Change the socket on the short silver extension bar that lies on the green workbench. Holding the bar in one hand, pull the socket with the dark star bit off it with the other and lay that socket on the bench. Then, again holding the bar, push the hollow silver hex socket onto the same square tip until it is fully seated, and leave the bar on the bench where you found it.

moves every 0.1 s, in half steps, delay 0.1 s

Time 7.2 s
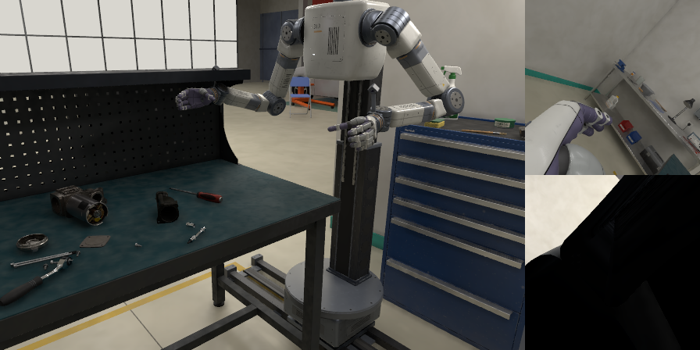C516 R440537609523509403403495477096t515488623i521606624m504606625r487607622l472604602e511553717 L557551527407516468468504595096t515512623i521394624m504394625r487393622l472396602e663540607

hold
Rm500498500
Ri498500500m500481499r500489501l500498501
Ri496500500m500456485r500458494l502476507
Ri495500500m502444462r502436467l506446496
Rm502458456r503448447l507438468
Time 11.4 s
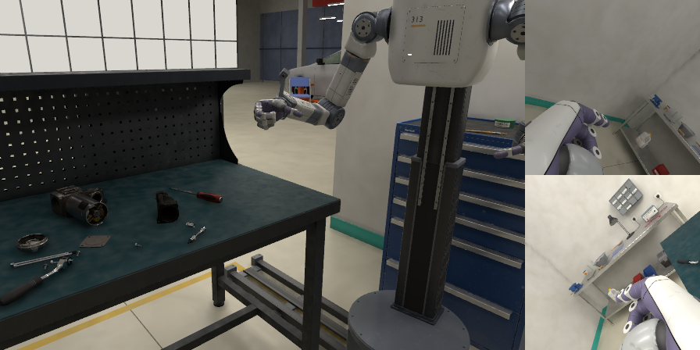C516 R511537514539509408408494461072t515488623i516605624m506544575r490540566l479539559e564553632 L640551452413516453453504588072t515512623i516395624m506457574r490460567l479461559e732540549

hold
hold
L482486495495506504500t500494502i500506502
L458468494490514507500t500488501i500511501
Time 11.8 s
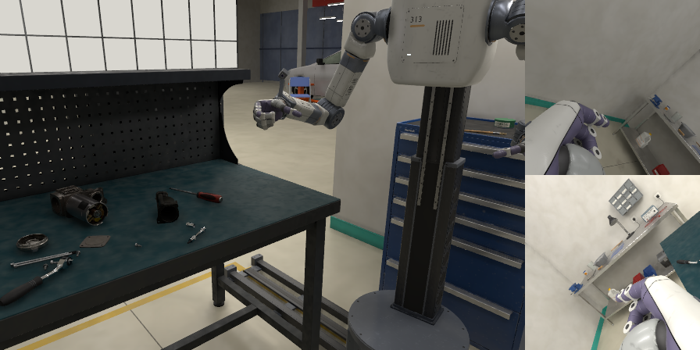C516 R511537514539509408408494461072t515488623i516605624m506544575r490540566l479539559e563553632 L639551452413515453453504588072t515512623i516395624m506457574r490460567l479461559e732540549

L434448494482524508500t500489501i500512501
L421432493473530507500t500489499i500511496
L416422497465532504500t500491495i500512489
L419418504461530500500t500489489i500513483
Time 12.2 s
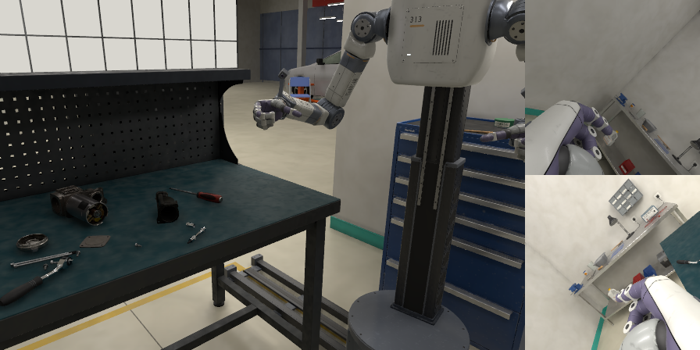C516 R511537514539509408408495461072t515488623i516605624m506544575r490540566l479539559e563553632 L624538451405504468469517594049t515498624i516411623m506457574r490460567l479461559e728544541

L418416511454530494500t501488483i501511486e449532448
L417418519447532488500t501490486i501510492e438534453
L416428523441532480500t501488492i501510498e413544470
L416440523440528471500t501490497e409538461
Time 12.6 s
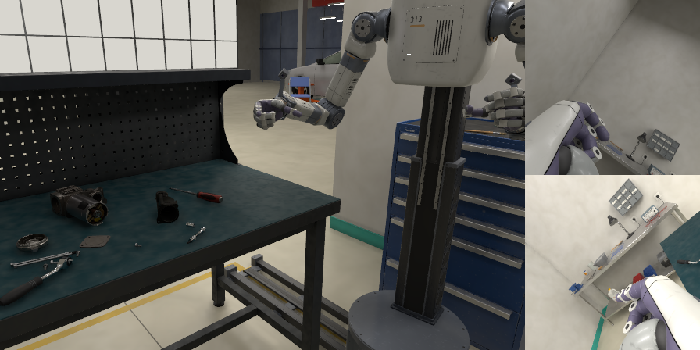C516 R511537514539509408408494461072t515488623i516605624m506544575r490540566l479539559e563553632 L606521455401503490493551586027t517483608i517426607m506457574r490460567l479461559e718551529

L419454520438524463500t501490499e434516428
L424472511440522456500t500497500e457496405
L437490496445516448500t500495498i502510496m500500498r500500498l500499499e458488403
L446502482448510440500t500501500i500503500m500500501r500500499l500500501e454484404
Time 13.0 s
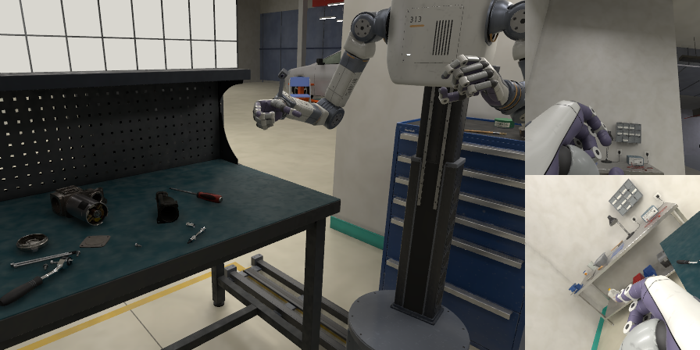C516 R511537514539509408408494461072t515488623i516605624m506544575r490540566l479539559e563553632 L589513458405530500526580555015t517474606i517432607m506457574r490460567l479461559e703555516

L463514466456502434500t500499500m500500501l500500501
L478518455465496428500t500494499i500505499m500499500r500500499l500500499
L500520454478494433500t500499501i500499501m500499500r500500501l500499500
L514518461488494442500l500500501
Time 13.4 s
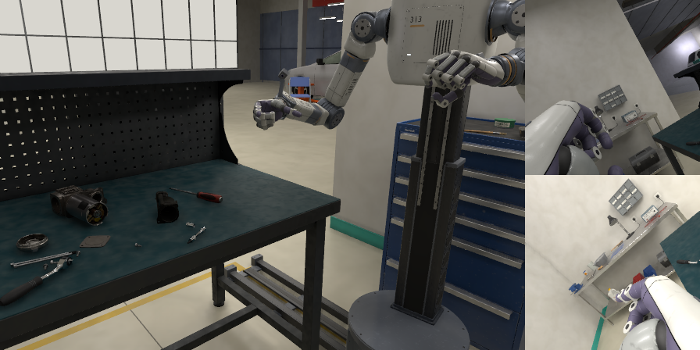C516 R511537514539509408408495461072t515488623i516605624m506544575r490540566l479539559e563553632 L583518450430571487564570532008t517470605i518438606m506456573r490460565l479461559e694550495

L520514476496496456500m500500501r500500501l500500501
L519508488499498468500t500501500
L511504495499498483500
hold
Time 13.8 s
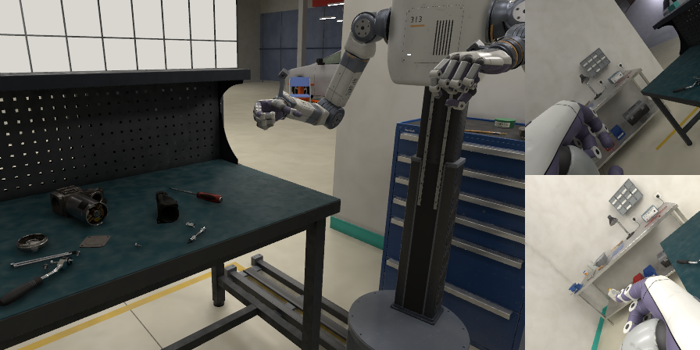C516 R511537514539509408408495461072t515488623i516605624m506544575r490540566l479539559e563553632 L588521445454587483581549532011t517472607i518435608m506456574r490460566l479461560e692541481

hold
hold
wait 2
L499500503
L497500503
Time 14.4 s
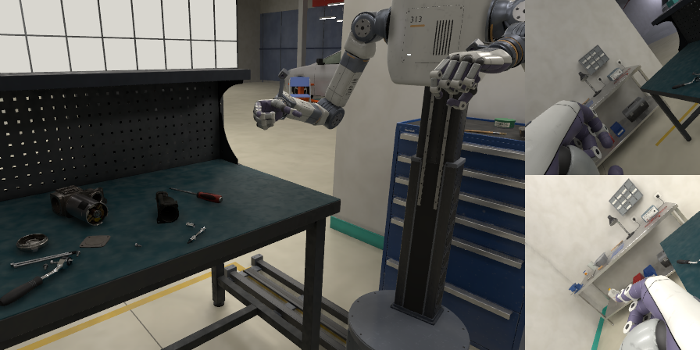C516 R511537514539509408408495461072t515488623i516605624m506544575r490540566l479539559e563553632 L588521445455588482581548532011t517472606i518435608m506456574r490460566l479461560e692541480

hold
hold
hold
R486506493506502499500t500510501i500490501
R469512483515506500500t500512501i500489501
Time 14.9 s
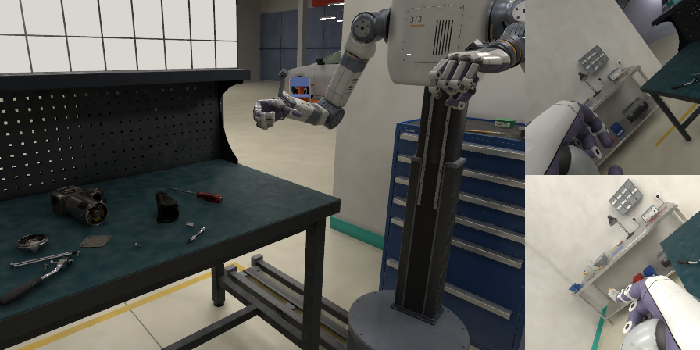C516 R511537514539509408408495461072t515488623i516605624m506544575r490540566l479539559e563553632 L588521446455588482581548532011t517472606i518435608m506456574r490460566l479461560e692541480

R449518472526510500500t500513501i500487500
R435522465533514501500t500510497i499487490
R430524465535516500500t500511491i500486484
R433524466537516499500t501513483i501488484 L500502500
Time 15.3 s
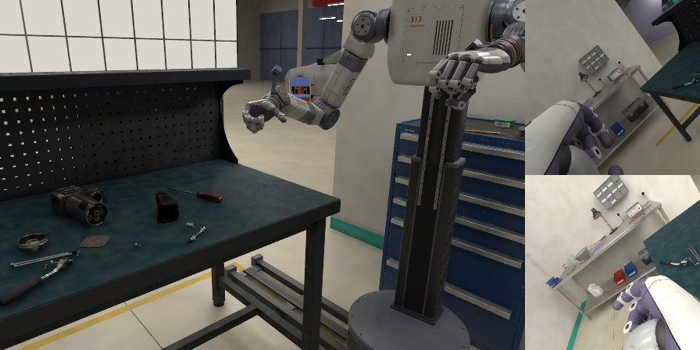C516 R501541509533524409406500466049t515502624i515588623m506544575r490540566l479539559e557553624 L588521446455588482581548532011t517472606i518435608m506456574r490460566l479461560e692541480

R438520468538514501500t501509485i502490491 L500500500500502500500
R442516471536514502500t501511490i502490497
R443516474536516502500t500511497i501488500 L500500500
R447516477537516499500t501512499i500495500
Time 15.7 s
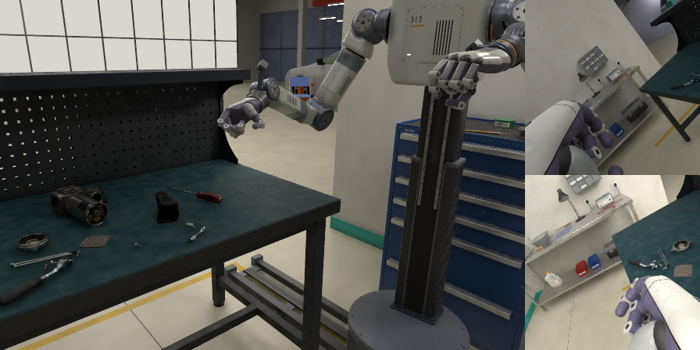C516 R487546502523548415403507478027t517516607i517573608m506544575r490540566l479539559e549551610 L588521446455588483582548532011t517472606i518435608m506456574r490460566l479461560e692541480

R452512479537516499500t501509500i500495500
R455510480536514502500t500500499i500497499m500500499
R458508483536514502500t500505497i502487495m500500497r500501498l500501499
R460506487535514500500t500499500i500499500m500499500r500501500l500500501
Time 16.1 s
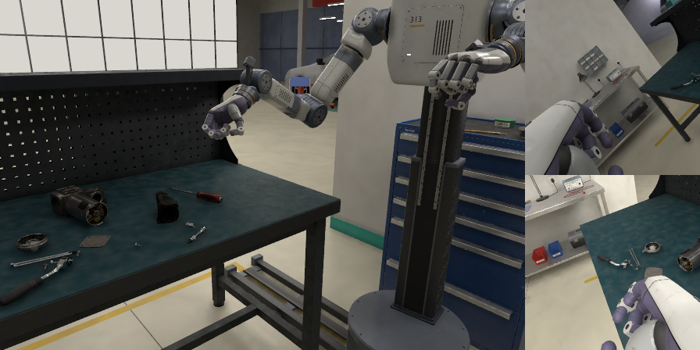C516 R476550498514569429401511491012t517528607i517565608m506544574r490540566l479539559e541545597 L588521446455588483582548532011t517472606i518435608m506456574r490460566l479461560e692541480

R463504490537516499500t501502501m500500501l500500501
R467504495538516501500t500500501r500500501
R470502496536514502500
R473500498535514500500
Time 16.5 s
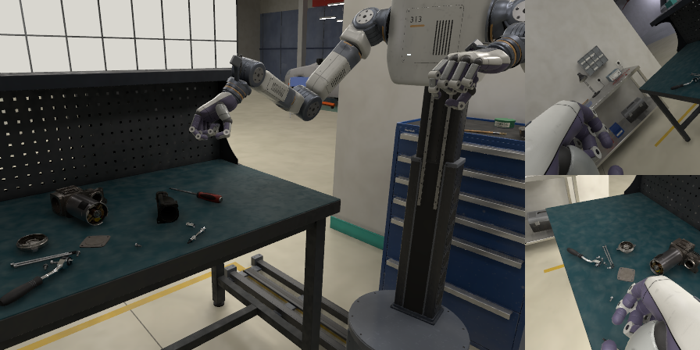C516 R468552497507585448401511505010t518529606i518564607m506543574r490541566l479539560e534537585 L588521446455588483582548532011t517472606i518435608m506456574r490460566l479461560e692541480

R477498501535514500500
R480496504535514500500
R483494507535514500500
R484492509535514500500 L501500502
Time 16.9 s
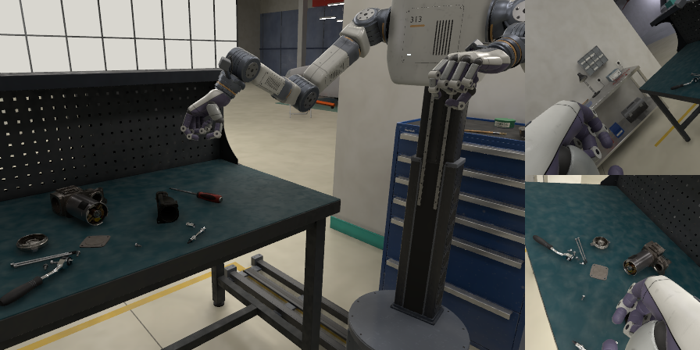C516 R462552498502596471402508518010t517530606i518564608m506544574r490541566l479539560e530528575 L588521446455588483582548532011t517472606i518435608m506456574r490460566l479461560e692541480

R489494509533514501500
R491494508529512501500
R494496507520508500500
R498496505511504500500
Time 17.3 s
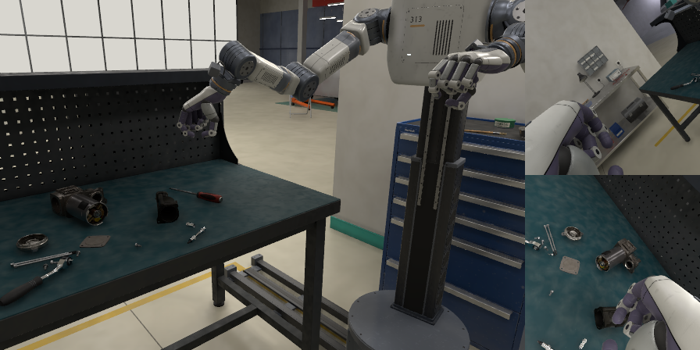C516 R459551501500600494404502529010t517530606i518564608m506544574r490541566l479539560e529518565 L588521446455588483582548532011t517472606i518435608m506456574r490460566l479461560e692541480

R499498503506502499500
hold
R500500500
R500500500
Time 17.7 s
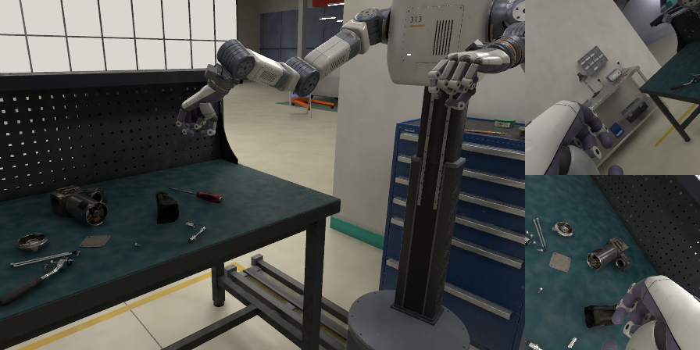C516 R459550502500600500405500531010t517530606i518564608m506544574r490541566l479539560e529515563 L588521446455588483582548532011t517472606i518435608m506456574r490460566l479461560e692541480

hold
hold
hold
R498500501
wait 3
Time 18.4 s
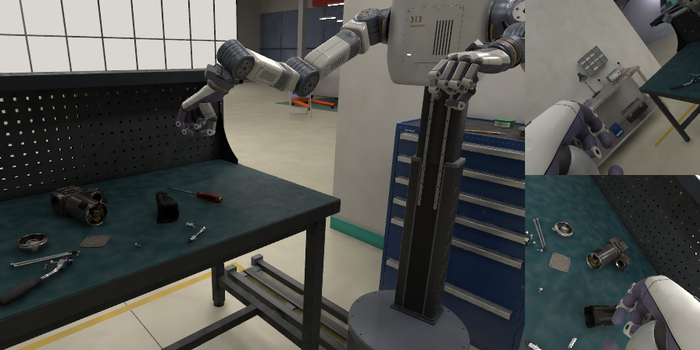C516 R459550502500600500405500531010t517530606i518564608m506544574r490541566l479539560e529515563 L588521446455588483582548532011t517472606i518435608m506456574r490460566l479461560e692541480

R500504500 L500502500
R500510500e499510503 L500508500e494512502
R500518500e498520501 L498518501e494522501
R500526500e500528500 L498528501e496530500
R499536498e500536500 L499536498e499534498
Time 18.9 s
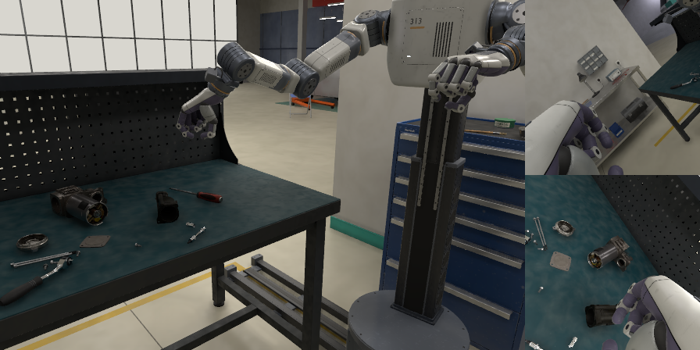C516 R459552502500600500405500531010t517530606i518564608m506544574r490541566l479539560e528517563 L588523446455588483582548532011t517472606i518435608m506456574r490460566l479461560e691543481

R499544498e500544500 L500544500e500542500
R500552500e501548502 L500552500e501548502
R500554500e503548501 L500554500e502548506
R500552500e503548501 L500552500e502546506
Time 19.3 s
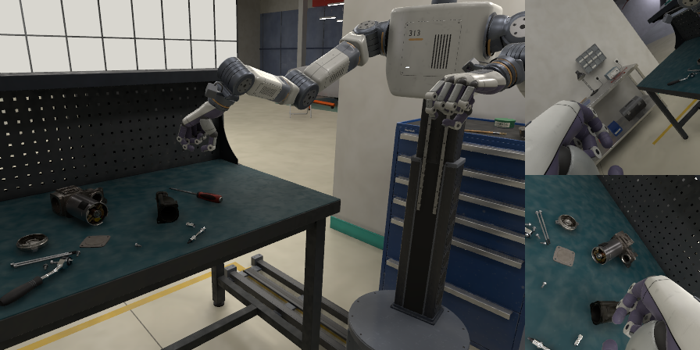C516 R459562501500600500405500531010t517530606i518564608m506544574r490541566l479539560e529526563 L588532446455588483582548532011t517472606i518435608m506456574r490460566l479461560e692552481

R500544500e500544500 L500544500e500544500
R500542500e500544500 L500542500e499542498
R500542500e500544500 L500542500e499542498
R500544500e500544500 L500544500e500544500
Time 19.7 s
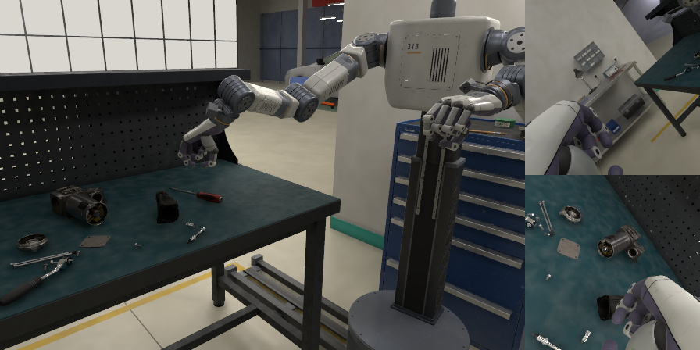C516 R459572502500600500405500531010t517530606i518564608m506544574r490541566l479539560e529536563 L588543446455588483582548532011t517472606i518435608m506456574r490460566l479461560e692562482

R500544500e501544502 L500544500e498544501
R500544500e500544500 L500542500e497544499
R500542500e500544500 L500542500e499542498
R500544500e500544500 L500544500e500544500
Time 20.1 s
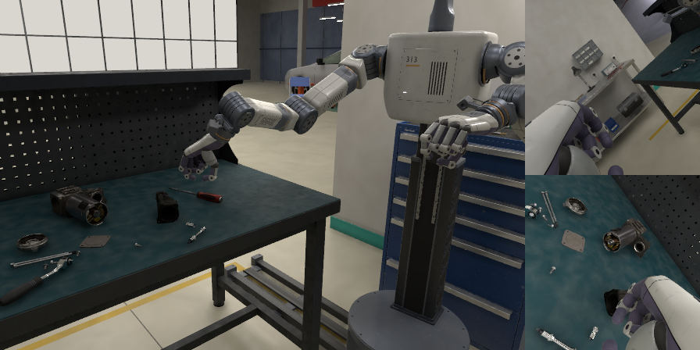C516 R459582502500600500405500531010t517530606i518564608m506544574r490541566l479539560e529546563 L588552446455588483582548532011t517472606i518435608m506456574r490460566l479461560e692572482

R500544500e501544502 L500546500e500544500
R500544500e501544502 L500544500e500544500
R500544500e500544500 L500544500e500544500
R500544500e500544500 L500542500e499542498
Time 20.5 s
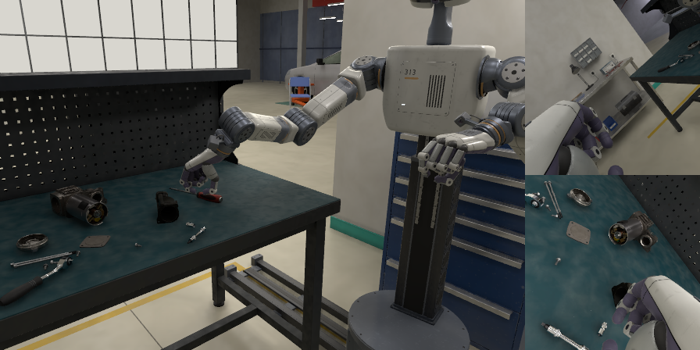C516 R459591502500600500405500531010t517530606i518564608m506544574r490541566l479539560e529555563 L588562446455588483582548532011t517472606i518435608m506456574r490460566l479461560e692581482

R500544500e500544500 L500544500e500542500
R500542500e500542500 L500542500e497542499
R500540500e500542500 L500540500e497542499
R500542500e500544500 L500542500e499542498
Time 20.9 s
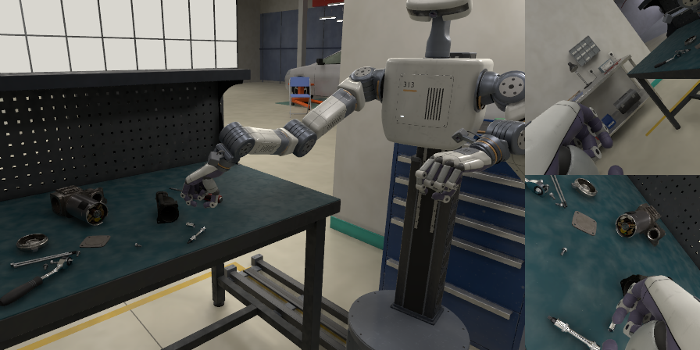C516 R459602502500600500405500531010t517530606i518564608m506544574r490541566l479539560e529567563 L588572446455588483582548532011t517472606i518435608m506456574r490460566l479461560e692593481

R500544500e500544500 L500544500e500544500
R500542500e500544500 L500544500e500542500
R500536500e498542501 L500538500e497540497
R500528500e498538501 L500528500e495536493
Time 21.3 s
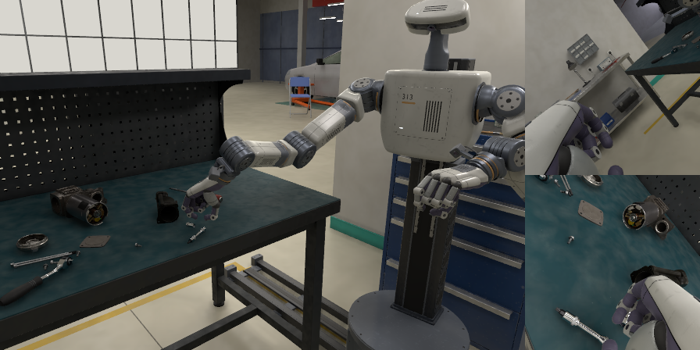C516 R459610502500600500405500531010t517530606i518564608m506544574r490541566l479539560e529574563 L588581446455588483582548532011t517472606i518435608m506456574r490460566l479461560e692600481

R500518500e498524501 L500516500e496524495
R500508500 L500508500
R500502500
hold
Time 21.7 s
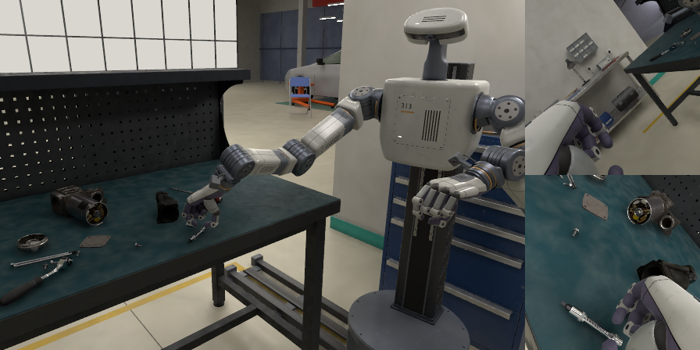C516 R459614502500600500405500531010t517530606i518564608m506544574r490541566l479539560e528579563 L588584446455588483582548532011t517472606i518435608m506456574r490460566l479461560e691605481

hold
hold
hold
R499504503
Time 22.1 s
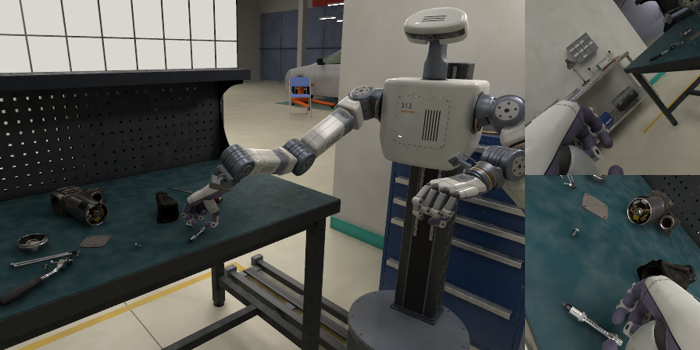C516 R459614502500600500405500531010t517530606i518564608m506544574r490541566l479539560e528579563 L588585446455588483582548532011t517472606i518435608m506456574r490460566l479461560e691605481

R497508503
R495510504500502500500
R495510504
R495510504
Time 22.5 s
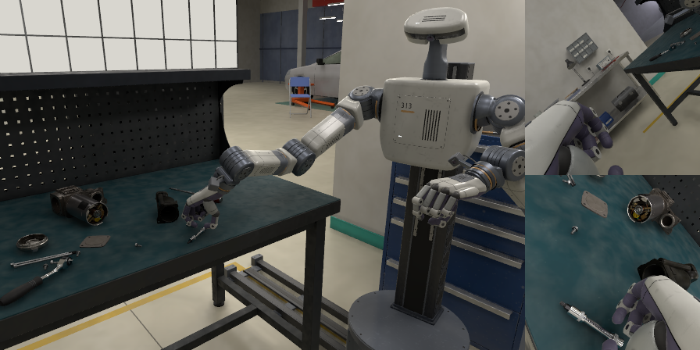C516 R458616502500600500405500532010t517530606i518564608m506544574r490541566l479539560e528579563 L588585446455588483582548532011t517472606i518435608m506456574r490460566l479461560e691605481

R496512506501502502500
R498512505
R499512503500500500500
R498512501
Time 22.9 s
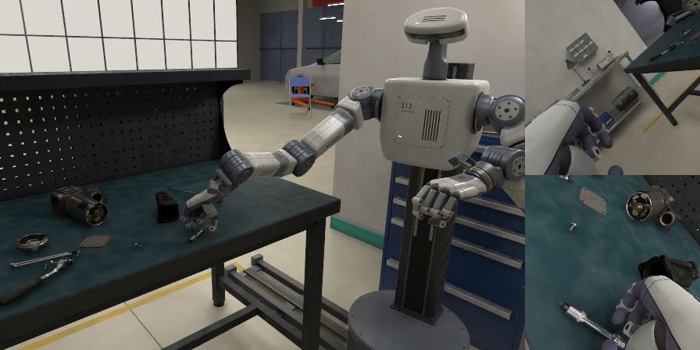C516 R457618503499600500405499532010t517530606i518564608m506544574r490541566l479539560e529580564 L588585446455588483582548532011t517472606i518435608m506456574r490460566l479461560e691605481

R500512500
R500512500
R500512500
R500512500
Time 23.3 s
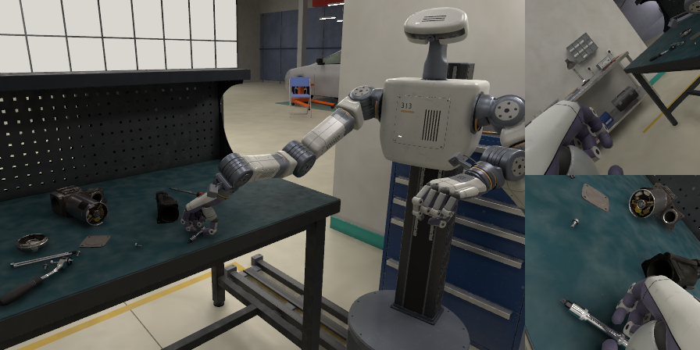C516 R457620503500600500405500532010t517530606i518564608m506544574r490541566l479539560e529580564 L588585446455588483582548532011t517472606i518435608m506456574r490460566l479461560e691605481

R502512499
R500500500
Ri500500501
hold
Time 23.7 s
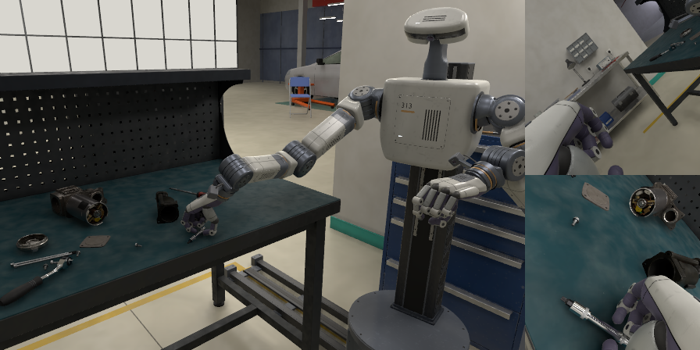C516 R457621503500600500405500532009t517530606i518564607m506544574r490541566l479539560e529581564 L588585446455588483582548532011t517472606i518435608m506456574r490460566l479461560e691605481

hold
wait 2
Rt500504500i500495500
hold
Rt500504500
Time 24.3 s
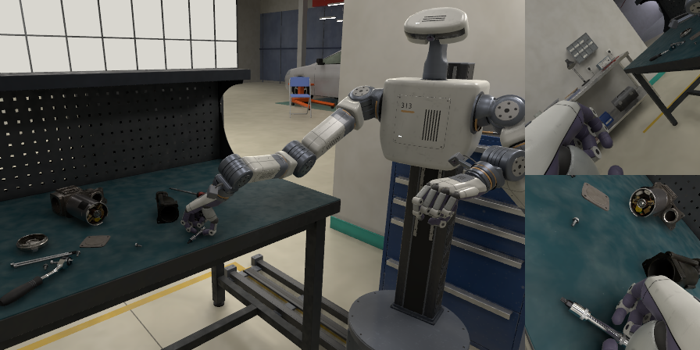C516 R457621503500600500405500532005t517532606i518561608m506544574r490541566l479539560e529581564 L588585446455588483582548532011t517472606i518435608m506456574r490460566l479461560e691605481

Rt500503500i500495500
hold
Rt500502500i500495500
Rt500502500i500495500
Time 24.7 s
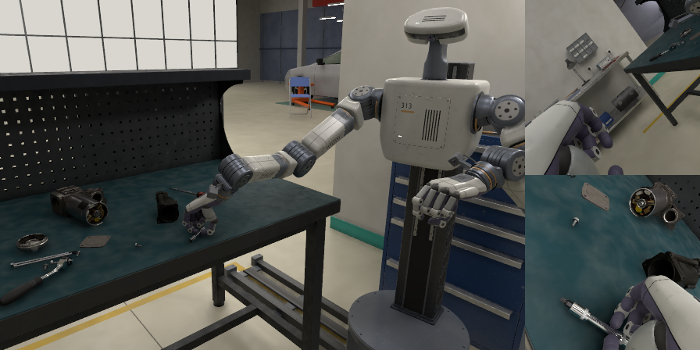C516 R457620503500600500405500532000t517535606i518557608m506544574r490541566l479539560e529581564 L588585446455588483582548532011t517472606i518435608m506456574r490460566l479461560e691605481

Rt500502500i500495500
Rt500500499i500498499
Rt501506496i501493495m500500498r500500498l500500498
Rt502511493i503489492m500500497r500500497l501500497
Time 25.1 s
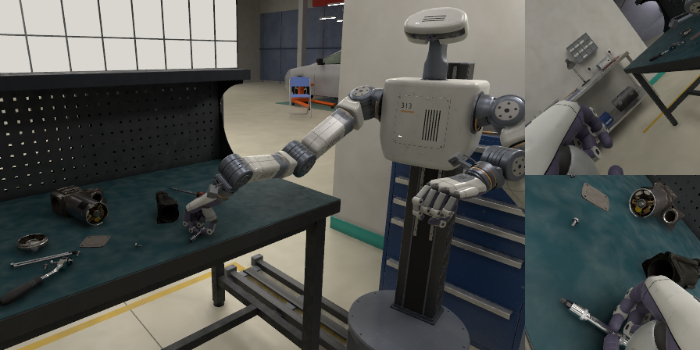C516 R457620503500600500405500532000t517536606i519555608m506544574r490541566l479539560e529581564 L588585446455588483582548532011t517472606i518435608m506456574r490460566l479461560e691605481

Rt502513492i503487491m500500497
Rt502514493i503487493m500500497r500500497l501501497
Rm500500497r500500497
Rm500500497l500500498
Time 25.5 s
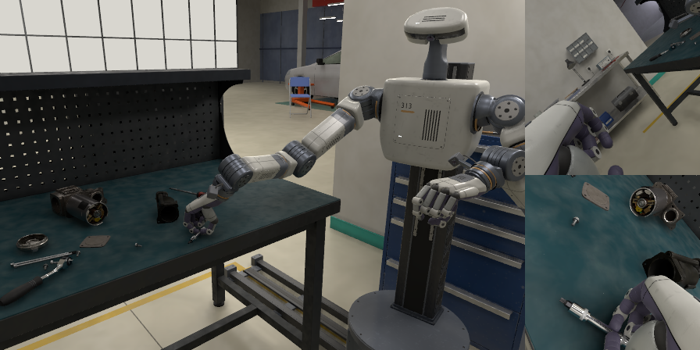C516 R457621503500600500405500532000t518538605i519553607m506544570r490540563l479540556e529581564 L588585446455588483582548532011t517472606i518435608m506456574r490460566l479461560e691605481

Ri503487492m500500497r500500497l500500498
hold
R500500500m500500497r500501497l500501498
R500488500
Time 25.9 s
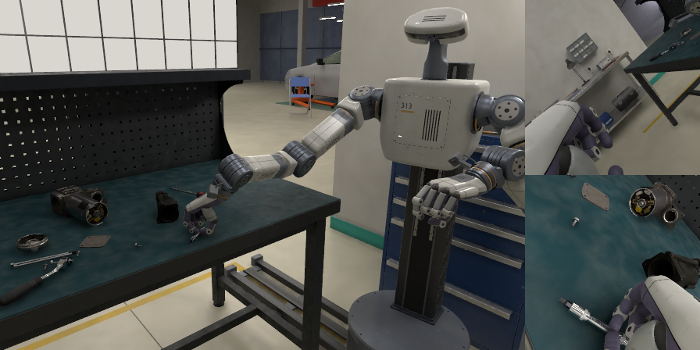C516 R457620503500600500405500532000t518538605i519553607m507544567r490540560l479540554e529581564 L588585446455588483582548532011t517472606i518435608m506456574r490460566l479461560e691605481

R500472500m500500497r500501497l500501498
R504448498499500503500
R510434498499498507500
R528432494496494517500m500501499r500501499l500501499
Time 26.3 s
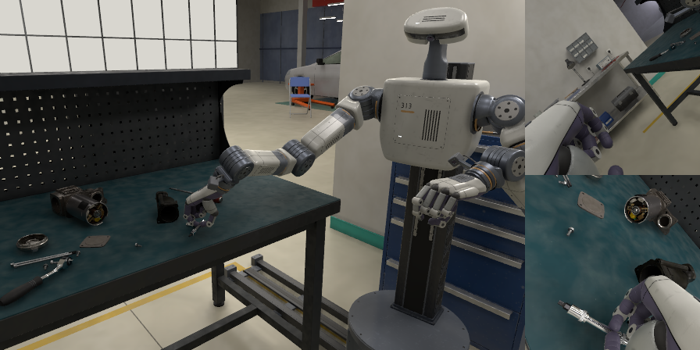C516 R458613503498600500405499532000t517538605i519553607m507544564r490541557l478541552e528580564 L588585446455588483582548532011t517472606i518435608m506456574r490460566l479461560e691605481

R549440488494490527500
R561448485491488534500
R564454486492486536500
R564458488491486534500
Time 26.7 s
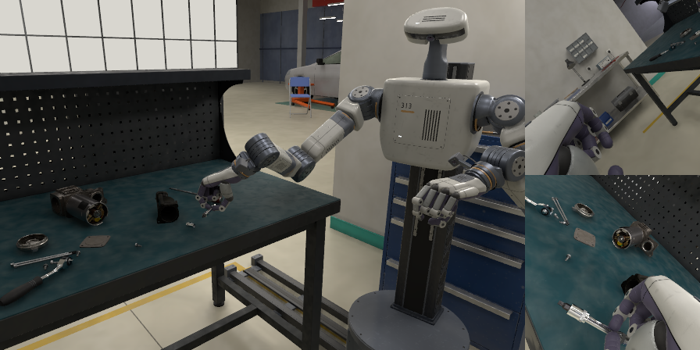C516 R467600500478597493405480525000t517538605i519553607m507545563r490542556l478542551e529587569 L588585446455588483582548532011t517472606i518435608m506456574r490460566l479461560e691605481

R564460486491488534500
R565458483491488534500e506522524
R563458484491488534500e503516523
R559460485491488534500
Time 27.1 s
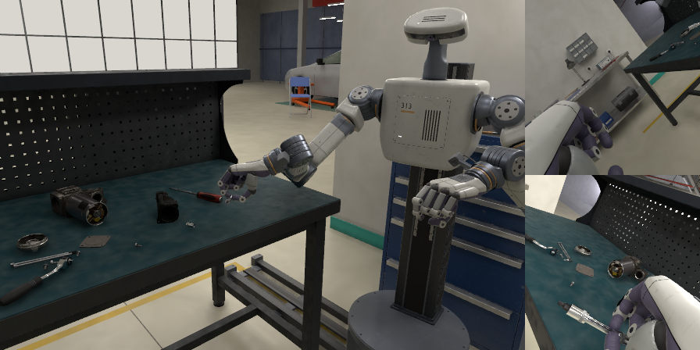C516 R480591497455588484411458519000t517538605i519553607m507545563r490542556l478542551e532594576 L588585446455588483582548532011t517472606i518435608m506456574r490460566l479461560e691605481

R561460485492486536500
R561460485492486536500
R561460485491486534500
R559462485491488534500
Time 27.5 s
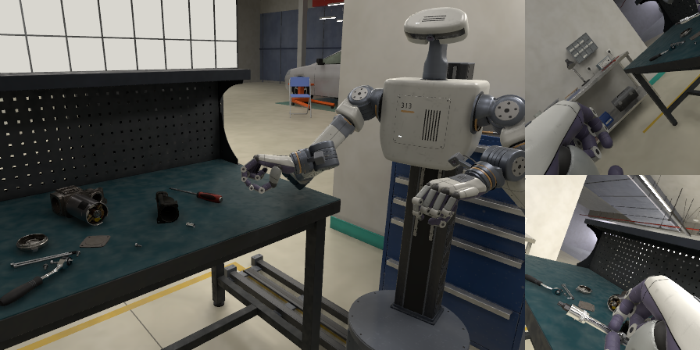C516 R493581494435571473424437514000t517538605i519553607m507545563r490542556l478542551e533597579 L588585446455588483582548532011t517472606i518435608m506456574r490460566l479461560e691605481

R559462485491488534500t502514493i503486491r499501500e498500505
R559462485491488534500
R557460486492488536500
R557462486492486536500
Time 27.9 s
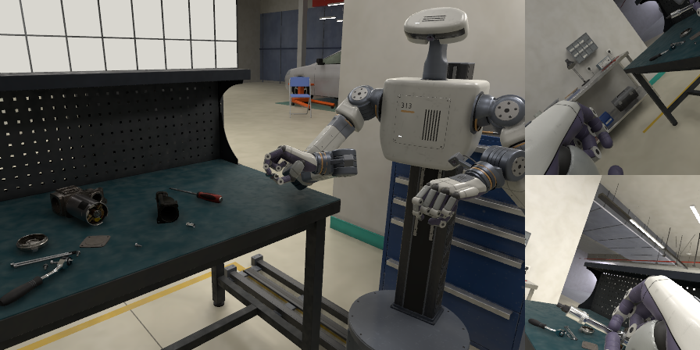C516 R505572490422551462442420513000t517538605i519553608m507545563r490543556l478542551e533597580 L588585446455588483582548532011t517472606i518435608m506456574r490460566l479461560e691605481

R557462486491486534500
R556462484491488534500e494492496
R558460484491488534500e492488492
R551466487492488532500
